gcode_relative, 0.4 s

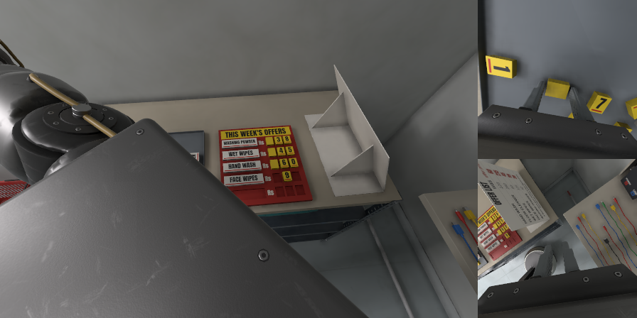R 624 -273 470, 23 19 -96, 47 -88 -6, 20. L 67 582 24, 0 0 -100, 80 -61 0, 48. Base. Head 44 58. Camera 101 49 721, 38 37 -85, 70 -72 0

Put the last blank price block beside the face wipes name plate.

T2 G91 G1 X0.3 Y-0.1 Z0.0 A0.0 B0.0 C0.0 S31.8
